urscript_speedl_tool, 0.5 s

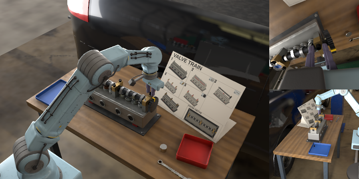R 67 835 990, 1 100 0, 65 -1 -76, 21. Base. Camera 1030, 0 64 77, 100 0 0

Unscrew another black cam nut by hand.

speedl(in_tool([0.018, 0.011, 0.000, 0.00, 0.00, 2.09]), a=5)
rq_move(182)
set_base([0.000, 0.000, 0.000])
